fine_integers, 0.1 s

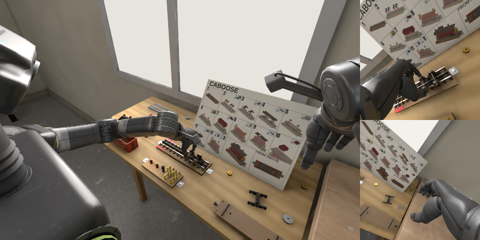R 443 -331 298, 0 0 -100, 100 0 0, 62, tips 15 9 124, 21 85 126, 4 86 125, -12 86 122, -28 88 109. L 491 26 50, 1 0 -100, -100 -3 -1, 22, tips 15 -21 124, 16 -70 125, 7 -45 62, -10 -43 56, -22 -42 51. Base. Camera 53 -312 586, 62 54 -56, 64 -77 -3
44260,-33109,29764,-22178,-22234,-11,6178,1511,867,12436,2088,8522,12552,412,8569,12535,-1237,8618,12164,-2794,8817,10882,49144,2625,4975,-22504,21742,-109,2216,1537,-2072,12425,1553,-7039,12528,658,-4536,6242,-1013,-4252,5598,-2186,-4161,5121,0,0,0

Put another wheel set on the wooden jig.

44258,-33124,29765,-22187,-22242,-2,6160,1524,833,12437,2092,8501,12552,407,8548,12532,-1243,8616,12164,-2795,8822,10880,49110,2589,4892,-22512,21736,-111,2351,1483,-1920,12420,1554,-7199,12529,661,-4458,6292,-1063,-4209,5636,-2147,-4160,5125,-8,-2,-2
